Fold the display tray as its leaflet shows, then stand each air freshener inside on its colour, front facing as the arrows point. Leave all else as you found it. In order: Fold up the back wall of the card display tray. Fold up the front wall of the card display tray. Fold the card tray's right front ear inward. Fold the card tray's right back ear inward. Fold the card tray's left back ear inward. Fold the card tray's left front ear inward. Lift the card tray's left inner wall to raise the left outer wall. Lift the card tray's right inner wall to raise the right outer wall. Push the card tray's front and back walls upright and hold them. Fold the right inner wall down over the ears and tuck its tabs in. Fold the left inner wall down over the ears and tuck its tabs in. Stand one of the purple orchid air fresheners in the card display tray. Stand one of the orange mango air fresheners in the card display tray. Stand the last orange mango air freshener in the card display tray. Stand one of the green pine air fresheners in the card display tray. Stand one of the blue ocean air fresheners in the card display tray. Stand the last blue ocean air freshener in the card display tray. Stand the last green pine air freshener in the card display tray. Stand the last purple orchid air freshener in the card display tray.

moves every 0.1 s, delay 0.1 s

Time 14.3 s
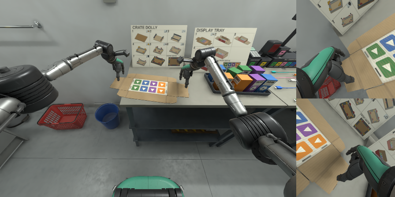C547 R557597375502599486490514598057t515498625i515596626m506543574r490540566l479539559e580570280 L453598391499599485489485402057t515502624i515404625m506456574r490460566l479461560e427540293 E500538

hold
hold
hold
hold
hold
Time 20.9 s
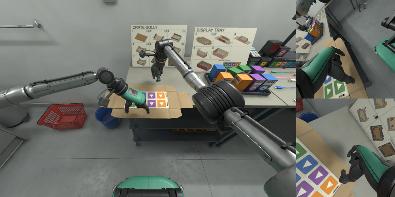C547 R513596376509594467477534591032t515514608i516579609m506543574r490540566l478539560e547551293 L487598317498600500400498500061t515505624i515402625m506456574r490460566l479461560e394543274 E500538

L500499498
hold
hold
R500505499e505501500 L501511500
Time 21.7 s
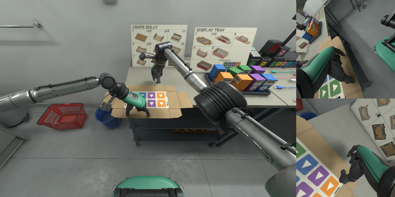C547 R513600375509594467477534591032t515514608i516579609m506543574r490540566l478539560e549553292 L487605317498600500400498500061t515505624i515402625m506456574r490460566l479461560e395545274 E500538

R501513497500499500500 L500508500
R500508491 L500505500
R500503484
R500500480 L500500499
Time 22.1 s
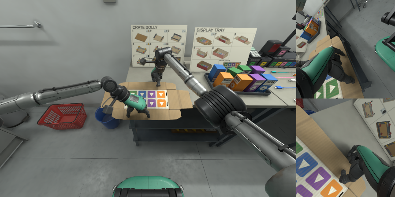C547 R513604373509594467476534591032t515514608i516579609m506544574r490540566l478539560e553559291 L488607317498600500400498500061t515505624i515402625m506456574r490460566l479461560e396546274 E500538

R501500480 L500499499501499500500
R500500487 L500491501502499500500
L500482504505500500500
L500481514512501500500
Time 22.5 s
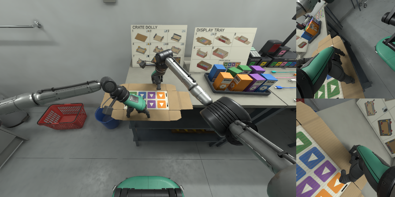C547 R513604366509594467476534591032t515514608i516580609m506544574r490540566l478539560e557564288 L487605317498600502400498500061t515505624i515402625m506456574r490460566l479461560e394545274 E500538

L501486525519501500500
L502492536525500500500e500495501
L503497541528500500500e501498501
L503501543530500499500e502503501
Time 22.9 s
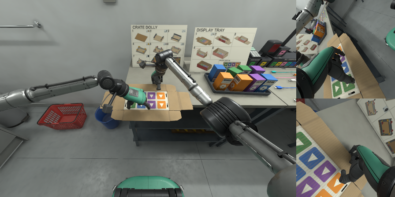C547 R513604366509594467476534591032t515514608i516580609m506543574r490540566l478539560e557564288 L488600330498595530400498500061t515505624i515402625m506456574r490460566l479461560e394543274 E500538

L503503540529501499500
L502508526519501500500
L501513511
L500515502
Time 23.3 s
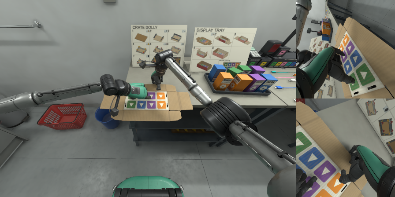C547 R513604366509594467476534591032t515514608i516579609m506543574r490540566l478539560e557564288 L489602344498581558400498500061t515505624i515402625m506456574r490460566l479461560e396546274 E500538

L500512500
Ri500499500 L499513500
R500500500 L499515500
Lt502499500i503499500
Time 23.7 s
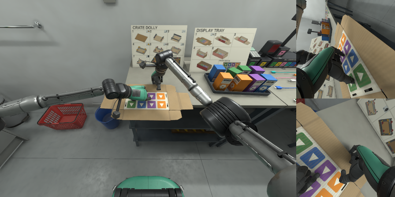C547 R513604366509594467476535591033t516514608i515581610m506543574r490540566l478539560e557564289 L489605345500580560400499500062t513506624i512402625m506456574r490460566l479461560e396548275 E500538

Ri500496499 L498512501i505499501
Lt505498501
Ri501495499 Li506499501
R500498501 Lt506498501i507499501
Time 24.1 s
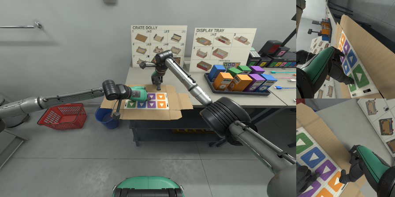C547 R513605366509594466476535591033t516514608i515582610m506543574r490540566l478539560e557564289 L489605345500580560400499500062t512506624i512402625m506456574r490460566l479461560e396548275 E500538

R500496501i501494498 Lt507498501
R500493500501501500500 Li508499501
R500487497 L499512501498501501500t504496501i504501501
R500483493i501494498 Lt503490502i503508502m500500498r500500498l500500498
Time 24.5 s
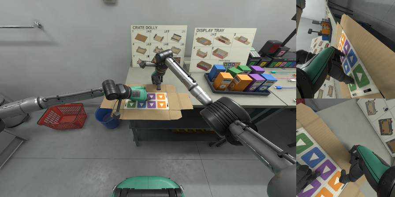C547 R513603366509594467477535591033t516514608i515581610m506543574r490540566l478539560e558564289 L489605345500580560400500500062t513506624i513402626m506456574r490460566l479461560e396548274 E500538

R500482489 L498512500498500502500t503482502i502515502m500500497r500500497l501500497
R500484485i501493497e515502498 Lt504478502i503519502m500500497
R500487481e520501498 L498512501m500500497r500500497l501499497
R500490478i501493498 Lt506488501i504515502m500500497r500500497
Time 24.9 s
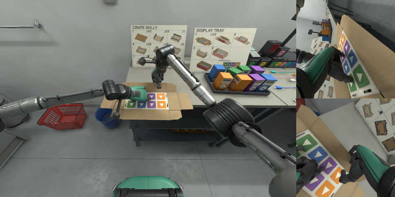C547 R513596361509594467477534591033t516514608i515580609m506543574r490540566l478539560e563565288 L489605345501580560400500501050t509496625i512405626m506456571r490460563l479461557e396548274 E500538

R499495476 Lt506497501i504509501m500500497r500500497l500500498
R499499476i501493499 Lt506501501i504505501m500500497r500500497l500500498
R500504476 Lt506504500i504503500m500500497l500500498
R500507477 Lt506506500i504501501m500500497r500499498l500499498
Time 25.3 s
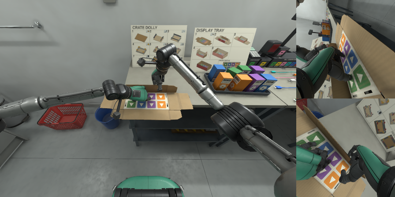C547 R512594351508594468477533592033t516514608i515580609m506543574r490540566l478539560e568569285 L490605345501580560400500501048t509494626i512406626m506456567r490460560l479460554e396548275 E500538

R500510480 Lt506507500i504500501m500500499r499498500l500499500
R500510486 Lt506508500i504499501m500500502r499499501l500500501
R500503500 Lm500500503r500500503l500501503
R500496514i500496500 Lm500500504
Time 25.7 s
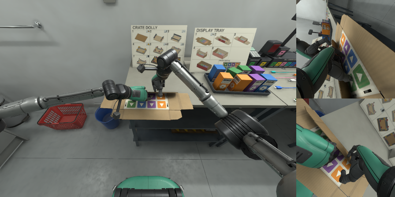C547 R513596345508595468477533592031t516514608i516577608m506543574r490540566l478539560e571572282 L489605345501580560400500501053t509498625i511404626m506456567r490459560l478460554e396548275 E500538

R500495525 Lt506500500i504504501m500500502
R501498530i500500501 Lt506498500i504505501m500500499r500499499l501499499
R501503527i499502501e492483511 Li504506501m500500497r500499498l501499498
R501503521i499502501e498483509 Lt506499501i504505501r500499497
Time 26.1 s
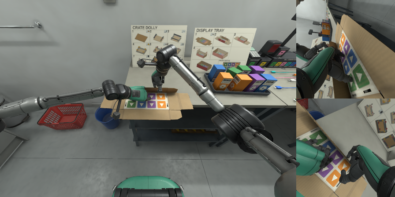C547 R513594354508594467477534591030t515514608i516574608m506543574r490540566l478539560e566566287 L489605345501580560400500501055t509499625i511404625m506456569r490459561l479460555e396548275 E500538

R501489512t500495508i499508510e500483508 Lt506500501i504503501l500500499
R500474502501498500500t500491513i498516518 L498511501497499502500t506501501i504502501m500500501r499500500
R498475484504489501500t499486514i499517515 L497511502491499503500t506502500i504501501m500500502r500501502l500500501
R497488466507480501500t500487509i502510507 L497510504485499503500t506503500i504500501m500500503r500501503l500501502
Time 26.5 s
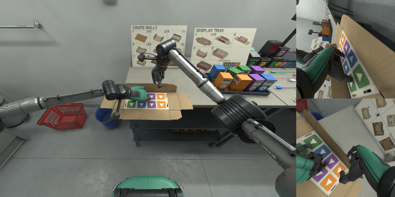C547 R512588357509594469474533591044t516507618i514590624m506543574r490540566l478539560e568561289 L489605345501580559400500501055t509500625i511404625m506456567r490458559l479460554e396548275 E500538

R497500454509474500500t501491504i502505501 L497510505481499503500i504500501m500500503l500501503
R496504449510472500500t502495501i503501500 L498511505481499503500t506504500r500500502
R495506447509471500500t499498500 L498511505481499503500i504500500m500500502r500500502l501500502
R496506447509471500500t499499500i501500500 L498512505480499502500t506504500m500500502
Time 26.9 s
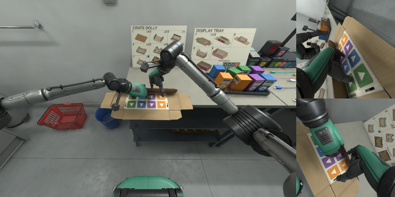C547 R511587339517598488443520579059t516496625i516597626m506543574r490540566l478539560e581570280 L489605346500592540400500501055t509500625i512403625m506456570r490459562l478461557e401546280 E500538

R497505448509471501500i499503499 L498512506480499502500t506503500
R495508447509470501500 L498513505482500502500r500500501e519501513
R496511456511472500500e529505476 L497514503488500502500t505503500l500500501e513501509
R496516464514475499500e527503475 Li502499501
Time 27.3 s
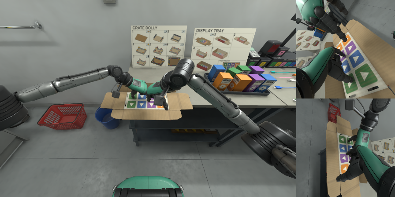C547 R510589317518598511415510552059t515495625i515595627m506543574r490540566l478539560e593574269 L489604347500598518400500501056t511501625i513403625m506456572r490459564l479461558e407545284 E500538

R496522475518479498500
R496526483521482498500 Lm500500501
R497527489521484498500 Lt504502500i501500500
R498523493518487499500 Lt504499500i501504500m500500499r500500499l500500499
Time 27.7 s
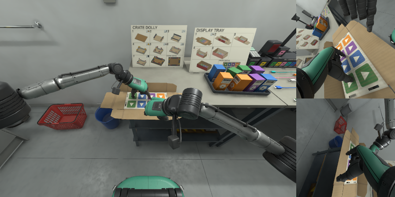C547 R508598308514590541404502526059t515495625i515596627m506543574r490540566l478539560e603576258 L489604347500599516400500501056t511500625i514403626m506456573r490459564l479461558e407545285 E500538

R499516496512491500500 Lt504498501i501505501m500500497r500500497l500500498
R499510498507495500500
R499505500503498500500 Lt504500501i501503501m500500497r500500497l500500498
Lt504500500l500499498
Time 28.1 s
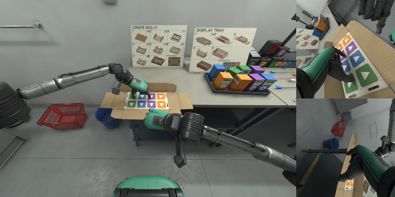C547 R507603306509582557401500515059t515495625i515596627m506543574r490540566l478539560e606576252 L489604347500599516400500501056t511500625i514403626m506456570r490459562l479461556e407545285 E500538

R500501502 Lt504498500i501505501m500500498
Lt504495500i502507501m500500497r499499498l500499498
Lt504496501
Lt504498501i502505501m500499498
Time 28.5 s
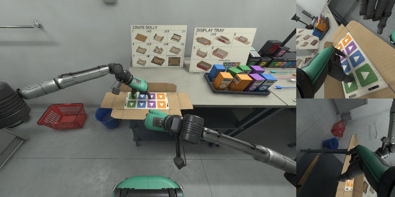C547 R507603306508582557401499515060t515495625i515596627m506543574r490540566l478539560e606576252 L489604347500599516400500501056t511501625i514403626m506456567r490459559l478459554e407545285 E500538

R500501503 Lt504499501i501503501
R500502504 Lt504501500i501502500m500500502r500500501l501500501
Lt504502500i501501500m500501503r500500502l501501502
R500501503 Lm500501504r500501503
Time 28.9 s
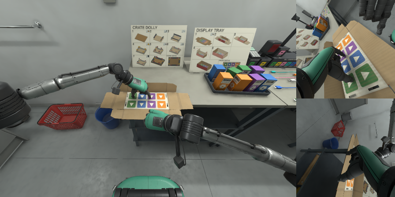C547 R507603307508582557401500515060t515495625i515596627m506543574r490540566l478539560e606576252 L489604347500599516400500501056t511501625i514403625m506456568r490459560l478460555e407545285 E500538

Li501501501l501501502
Lt504503500i501500501m500500502r500500502
R499505501 Lm500500502r500500502l500500502
R499515501 Lt504502500i501501500r500500502
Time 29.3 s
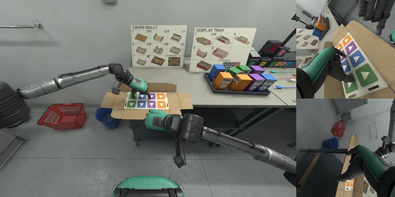C547 R507604307508582557401499515060t515495625i515596627m506543574r490540566l478539560e606576252 L489604347500599516400500501056t511500625i514403626m506457571r490459563l479460557e407545285 E500538

R499523502499500499500 Lt504499500i501503500r500500501
R499522506 Lt504497501i502506501m500500498r500500498l500500498
R499513510 Lt504498500i502505501m500500497r500500497
R500502511 Lt504499500i501503501
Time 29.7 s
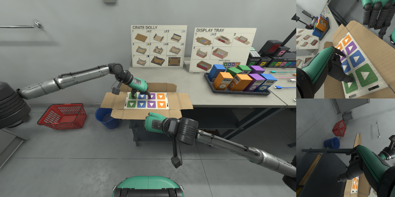C547 R507611308509582557401501515060t515495625i515596627m506543574r490540566l478539560e605578251 L489604347500599516400500501056t511500625i514403625m506457570r490459562l478460556e407545285 E500538

R500493510 Lt504501500i501502501r500499499l501499499
R500486508 Ll501500500
R500482506 Lt504502500i501501500m500500501r500500501
R500478508i499503499 Lm500500502r500500502l500501501
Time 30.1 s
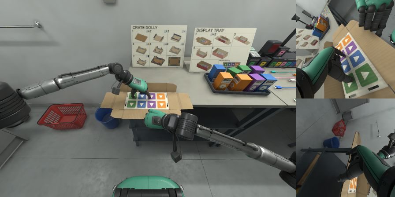C547 R507607311509582556401501515059t515495625i517596627m506543574r490540566l478539560e605577254 L489604347500599516400500501056t511501625i514403626m506457569r490459561l479460556e407545285 E500538

R500476512i498504498 Lt504503500i501500500l500500502
R500474517i497504497 Lm500500502r500500502
R500476521i497505496 Lm500500502
R500481524i496507496
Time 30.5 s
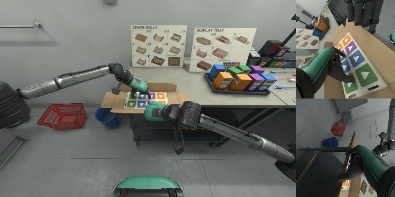C547 R507597316509582556401501514059t515495625i517594626m506543574r490540566l478539560e604574259 L489604347500599516400500501056t511501625i513403626m506457571r490459563l478460557e407545285 E500538

R500486527i496509496 Lr500501501l501501501
R500491529i495508497 Lt504503500m500500501
R499497530i494509498 L497514499497500502500
R500504530 Lr500500501
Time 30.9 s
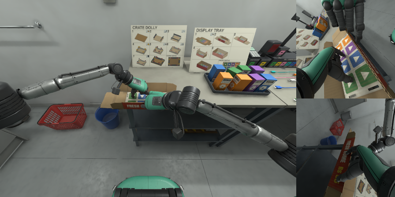C547 R507594325509582556401501514061t515495625i516599624m506543574r490540566l478539560e601572264 L489604347500599516400500501056t511501625i513402625m506457573r490460564l479461558e407545285 E500538

R500508527i495505499 Li502500500
R501511522i496502499
Ri497500500
R500499500i498498501
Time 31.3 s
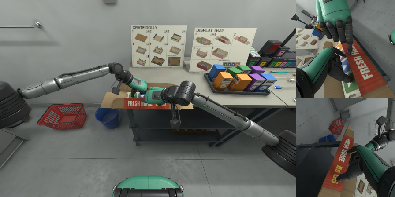C547 R507596332508582557401500514064t515495625i513604623m506543574r490540566l478539560e599573265 L489604347500599515400499501056t511501625i513402625m506457573r490460565l479461558e407545285 E500538

R500493487i499497501
R500493476i500496502
R500498469i501495502
R501504465i502495502
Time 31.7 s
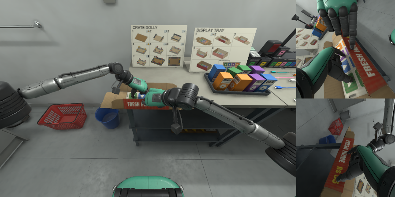C547 R507593323509582557401500515062t515495625i512602625m506543574r490540566l478539560e602573262 L489604347500599515400499501056t511501625i513402625m506457573r490460565l479461558e408545285 E500538

R508506467497502501500i502495501
R524505476490506503500i502498500
R540502486484510505500i501501500
R550501494480512506500 L498514499
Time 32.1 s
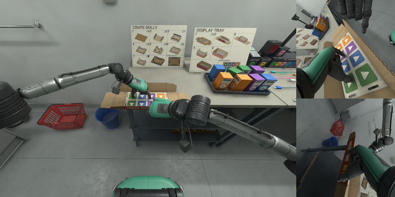C547 R516595312509588546403498522060t515495625i514598626m506543574r490540566l478539560e611569253 L489604347500599515400499501056t511501625i513402625m506457573r490460565l479461558e408545285 E500538

R555500499478512507500
R556499501477513507500
R554499501478512507500
R548500501481511506500
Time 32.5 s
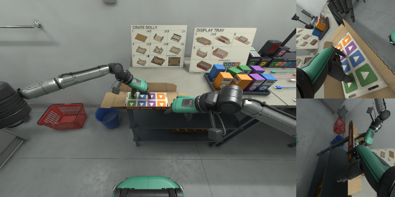C547 R538595309505599516408498539061t515495625i514599626m506543574r490540566l478539560e624552241 L489604347500599515400499501057t511501625i513402625m506457573r490460565l479461558e407545285 E500538

R538500501485509505500
R524500501490506503500
R513500502494503502500
R505500502
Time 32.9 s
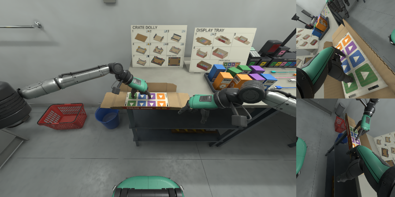C547 R550595309500600501412500548061t515495625i514599626m506543574r490540566l478539560e627544236 L489604347500599515400500501057t511501625i513402625m506457573r490460565l479461558e407545285 E500538

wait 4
R500501501
hold
R500502501
hold
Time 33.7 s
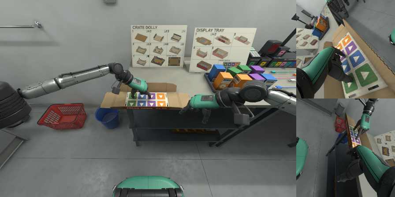C547 R550595308500600500412500548061t515495625i514599626m506543574r490540566l478539560e627544236 L489604347500599515400499501057t511501625i513402625m506457573r490460565l479461558e407545285 E500538

hold
R500500519e495513512
R501500536
R497501541
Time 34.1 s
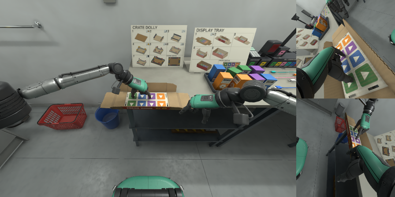C547 R550595313500600500412500548061t515495625i514599626m506543574r490540566l478539560e625549241 L489604347500599515400499501057t511501625i513402625m506457573r490460565l479461558e408545285 E500538

R492502535
R484501529i500501499
R476500524
R469501515
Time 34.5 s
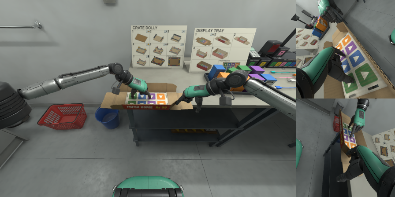C547 R546595326500600500412500548060t515495625i515597626m506543574r490540566l478539560e617559253 L489604347500599515400500501059t512503625i513402625m506457573r490460565l479461558e407545285 E500538

R465501506
R467501495i500503499
R471500486
R479501478
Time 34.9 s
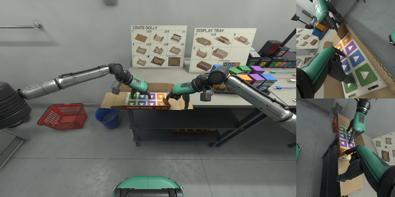C547 R533595327500600500412501548061t515495625i515598625m506543574r490540566l478539560e612564258 L489604347500599515400500501060t512504624i513402625m506457573r490460565l479461558e408545285 E500538

R488501479
R502501500i501501500
R514501522
R527501527
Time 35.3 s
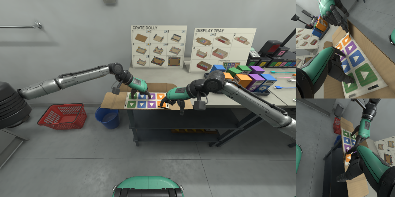C547 R530595323500600500412500548062t515495625i515600625m506543574r490540566l478539560e612564258 L489604347500599515400500501060t512504624i513402625m506457573r490460565l479461558e408545285 E500538

R537501521i500499501
R543501520
R544501525
R543501531i500499500
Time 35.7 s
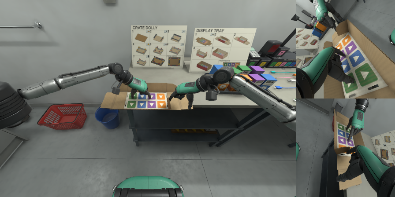C547 R545596332500600500412500548062t515495625i515600625m506543574r490540566l478539560e615561256 L489604347500599515400500501060t512504624i513402625m506457573r490460565l479461558e407545285 E500538

R539500537i500499500
R528501544
R516501551
R506501555
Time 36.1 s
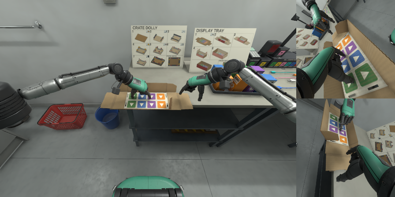C547 R559595347500600499412500548061t515495625i515598626m506543574r490540566l478539560e609561264 L489604347500599515400500501060t512504624i513402625m506457573r490460565l479461558e407545285 E500538

R497501553
R482501538e471493531
R470501518
R476501493
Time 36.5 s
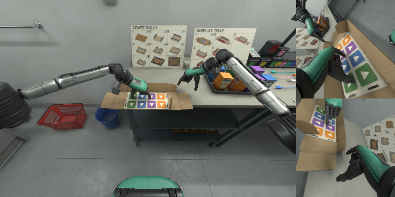C547 R556595365500600499412501548061t515495625i515598626m506543574r490540566l478539560e597559277 L489604347500599515400500501060t512504624i513402625m506457573r490460565l479461558e408545284 E500538

R489501474
R496501467
R492501468
R482503473
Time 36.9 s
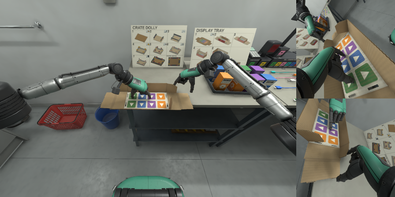C547 R551595355500600501413500549061t515495625i514599625m506543574r490540566l478539560e604562269 L489604347500599515400500501060t512504624i513402625m506457573r490460565l479461558e407545285 E500538

R474504479
R467502489
R465501499
R467501510
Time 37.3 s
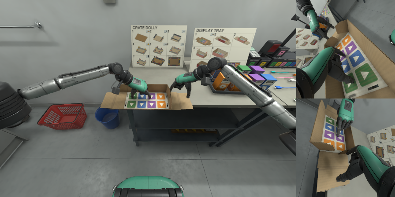C547 R540595347500600500413500548060t515495625i515597626m506543574r490540566l478539560e603564269 L489604347500599515400500501060t512504624i513402625m506457573r490460565l479461558e407545285 E500538

R472501518
R480502524
R488501523i501502499
R501501503i501503499e502497500
